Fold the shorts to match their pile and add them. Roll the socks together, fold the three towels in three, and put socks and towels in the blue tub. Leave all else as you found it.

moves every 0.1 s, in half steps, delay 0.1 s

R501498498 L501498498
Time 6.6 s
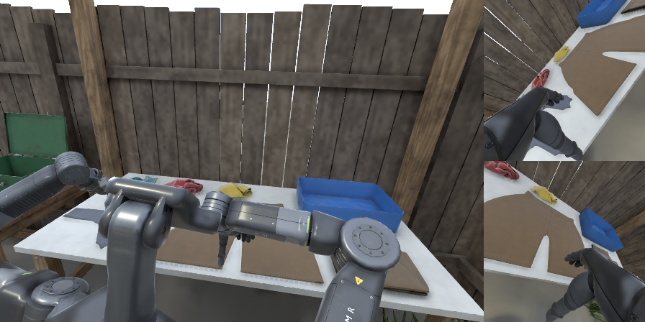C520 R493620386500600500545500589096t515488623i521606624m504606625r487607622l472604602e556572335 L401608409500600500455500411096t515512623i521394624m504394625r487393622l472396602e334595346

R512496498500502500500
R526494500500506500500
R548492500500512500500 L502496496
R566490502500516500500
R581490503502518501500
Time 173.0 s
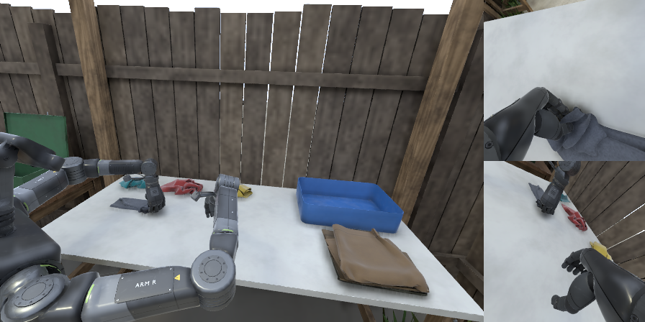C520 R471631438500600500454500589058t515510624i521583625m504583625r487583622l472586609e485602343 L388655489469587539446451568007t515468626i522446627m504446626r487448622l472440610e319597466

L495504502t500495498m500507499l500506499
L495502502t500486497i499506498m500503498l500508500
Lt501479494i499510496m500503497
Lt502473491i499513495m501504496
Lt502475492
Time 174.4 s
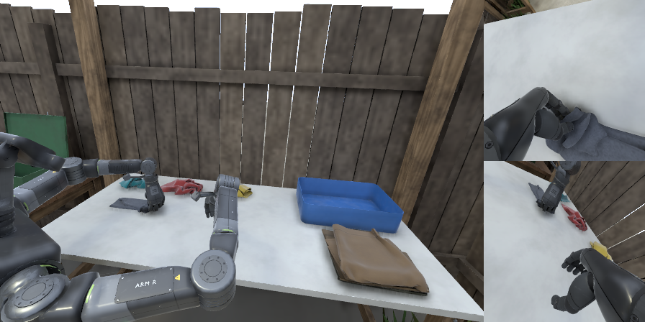C520 R471632438500600500454500589058t515510624i521583625m504583625r487583622l472586609e485602343 L387653490472590533442457569005t516467626i522447626m505447626r487452622l472451609e317598467

L491472507478490480500
L488472508477488477500
L487472510477486477500
L487476510479484478500
L485476511481482479500
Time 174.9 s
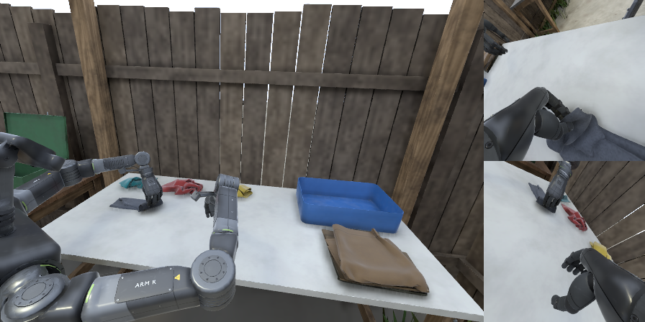C520 R471631438500600500454500589058t515510624i521583625m504583625r487583622l472586609e485602343 L386648491486598514430480569005t516466626i522446626m505447626r487452622l472451609e311601467

L483478510483480478500
L479480513483478478500e459510500
L478484512483478478500e456510497
L475490513483478478500
L476492512484478476500
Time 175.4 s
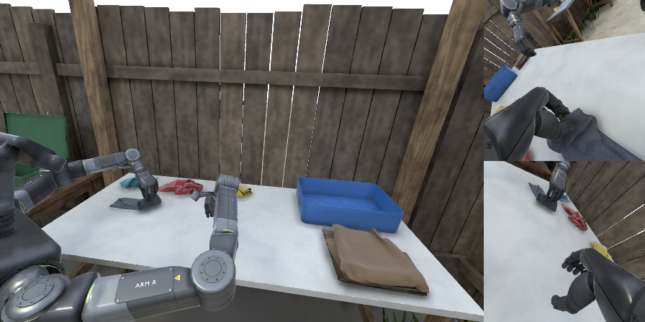C520 R471631438500600500454500589058t515510624i521583625m504583625r487583622l472586609e485602343 L382643494506600497416507554005t515466625i522446627m505447626r487452622l472451609e298604467

L474498511486478477500
L473500513488478476500t502477492
L471502512488478476500
L469504511488478476500
L473506508489480474500
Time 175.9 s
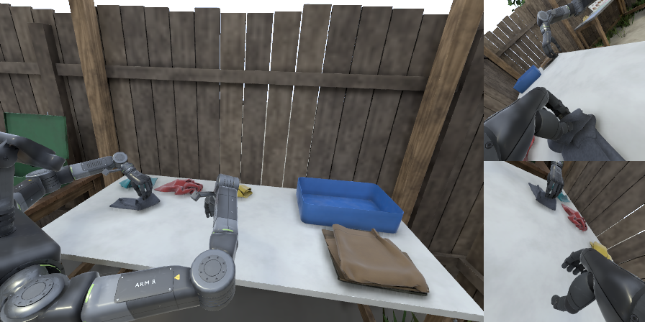C520 R471631438500600500454500589058t515510624i521583625m504583625r487583622l472586609e485602343 L376644497526596490412528538005t515466625i522446627m505446626r487452622l472451609e287610464

L475508507489480474500
L476514505491480475500
L479516504495482476500
L484518502495486481500r501502499
L488514502495490485500
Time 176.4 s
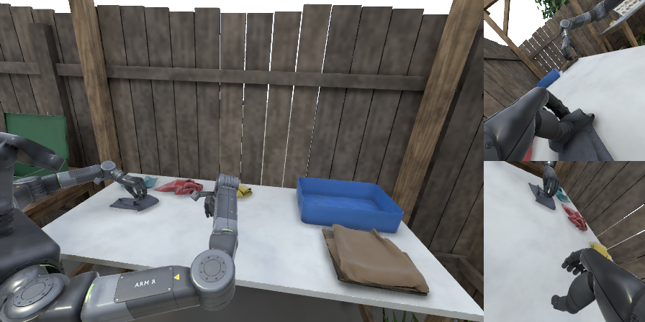C520 R471631438500600500454500589058t515510624i521583625m504583625r487583622l472586609e485602343 L371647499549587489415550519005t514466625i522446627m505446626r487451622l472451609e273618458

L494508500
hold
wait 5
L502496496
hold
L501498498
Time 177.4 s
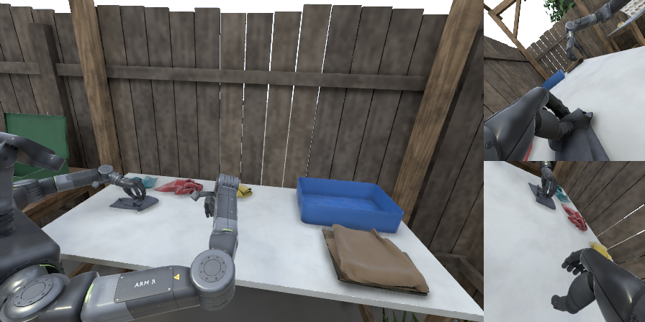C520 R471631438500600500454500589058t515510624i521583625m504583625r487583622l472586609e484602343 L371648499552585489417553517005t514466625i522446627m505446626r487452622l472451609e271620457

hold
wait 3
L499494497502500505500t502482494i498509497m499503498r500498500l499497501
L496492498504500512500t501501499i499491501m499487501r499484502l496485503
L496486498505500519500t501524500i500470501m499471500r499467501l497469502e509470510
L496484498505500524500t501532499i500467498m500469499r500467500l501463498
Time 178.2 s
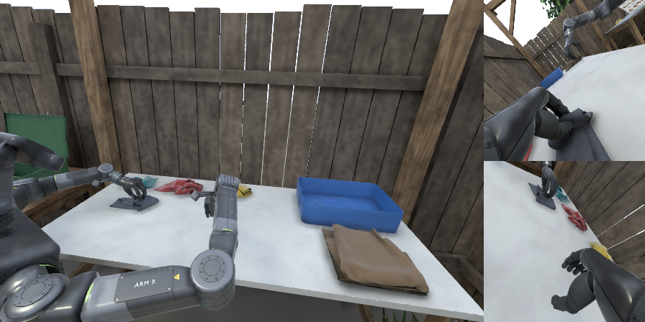C520 R471631438500600500454500589058t515510624i521583625m504583625r487583622l472586609e485602343 L370648499545589491413546518020t515469625i521436628m503433627r486436624l468435613e272617458

L501480498507500529500t500530499r501473497l504475496
L503478497508502534500t500514499i499488498m501488499l503487497
L506474496508504534500i500495499l502494498
L508472497508506534500i500498500
L508472497508506534500
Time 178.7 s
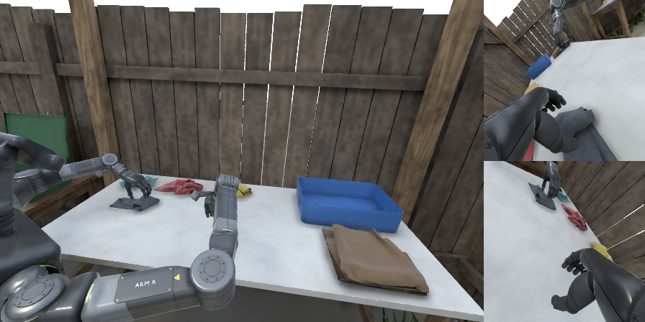C520 R471631438500600500454500589058t515510624i521583625m504583625r487583622l472586609e485602343 L370643499519598496404520522073t515497625i521409625m504409626r487409621l473408608e278608461

L510474496508506534500
L510480496508506532500
L516486494509506530500
L523492492508506527500e551468508
L532494490507506525500
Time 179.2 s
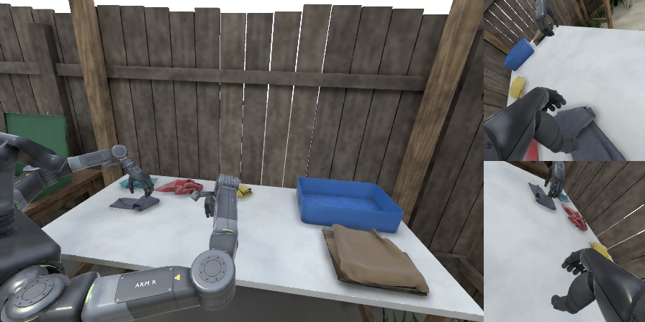C520 R471631438500600500454500589058t515510624i521583625m504583625r487583622l472586609e485602343 L372639499492600502404492527073t515497625i521409626m504409626r487409621l473407608e290600465

L538494486508506523500
L543498485508506523500
L540498488508506523500
L531498489507504520500
L518502492508504518500
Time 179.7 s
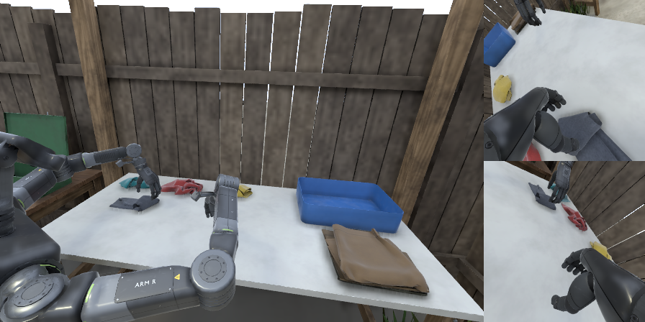C520 R471632438500600500454500589058t515510624i521583625m504583625r487583622l472586609e484602343 L381639497474596508409473531073t515497625i521409626m504409626r487409621l473407608e303595466

L507510494506502516500
L502520496505502515500
L499528497504500512500
L501526498504500510500
L500520500
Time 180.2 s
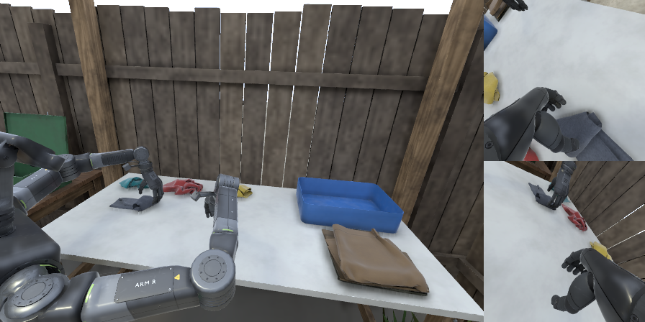C520 R471631438500600500454500589058t515510624i521583625m504583625r487583622l472586609e484602343 L382643496462592513414460530073t515497625i521409626m504409626r487409621l473407608e311594466

L499510497501500503500
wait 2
L498498499
hold
L498500499
L498504499
